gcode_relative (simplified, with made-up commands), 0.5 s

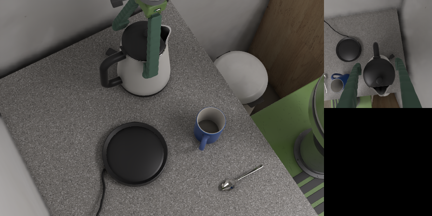R 479 529 182, 0 21 -98, 100 1 0, 140. Camera -56 811 1299, 30 -22 -93, -51 -86 4

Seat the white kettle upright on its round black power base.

G91 G1 X-0.4 Y2.6 Z-20.3
